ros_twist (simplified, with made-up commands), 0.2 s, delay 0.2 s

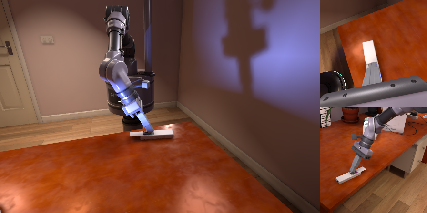R 456 409 790, -22 41 -88, 84 54 4, 0. Camera 963 692 1126, -84 -39 -38, -43 90 1

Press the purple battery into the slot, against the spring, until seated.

twist: {linear: {x: -0.007, y: -0.001, z: -0.014}, angular: {x: 0.00, y: 0.00, z: 0.00}}
gripper: {position: 0.000}
